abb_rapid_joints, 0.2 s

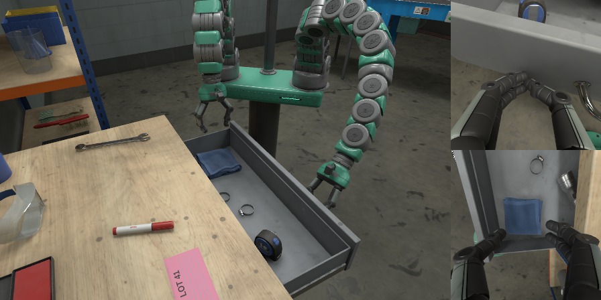R joints -11 9 -3 23 9 17 57, 622 -67 179, 14 7 -99, 66 -75 4, 65, tips 0 -42 145, 12 40 146, -12 41 147. L joints -13 15 34 20 13 8 -4, 779 286 38, 61 -38 -70, -53 -85 0, 0, tips 0 5 145, 12 -4 146, -12 -5 146. Camera 1422 225 694, -77 -25 -59, -29 96 -3
T_ROB_R: MoveAbsJ [-10.8,9.3,-2.6,23.2,8.7,16.9,57.0], vmax, fine, tool0;
T_ROB_R: g_MoveTo 64.9;
T_ROB_R: Set_thumb [0.0,-41.6,145.2];
T_ROB_R: Set_index [11.5,40.2,146.3];
T_ROB_R: Set_middle [-11.5,40.5,146.7];
T_ROB_L: MoveAbsJ [-12.9,15.5,34.0,19.8,13.3,8.0,-4.3], vmax, fine, tool0;
T_ROB_L: g_MoveTo 0.0;
T_ROB_L: Set_thumb [0.0,4.6,144.9];
T_ROB_L: Set_index [11.5,-4.3,145.9];
T_ROB_L: Set_middle [-11.5,-4.7,146.2];

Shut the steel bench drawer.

T_ROB_R: MoveAbsJ [-9.5,9.1,-3.5,21.1,8.1,21.4,58.0], vmax, fine, tool0;
T_ROB_R: g_MoveTo 71.7;
T_ROB_R: Set_thumb [0.0,-45.8,145.2];
T_ROB_R: Set_index [11.5,45.0,146.3];
T_ROB_R: Set_middle [-11.5,45.2,146.7];
T_ROB_L: MoveAbsJ [-17.2,16.0,35.2,18.8,20.5,8.2,-10.0], vmax, fine, tool0;
T_ROB_L: Set_thumb [0.0,2.9,144.0];
T_ROB_L: Set_index [11.5,-3.0,145.5];
T_ROB_L: Set_middle [-11.5,-3.1,145.4];
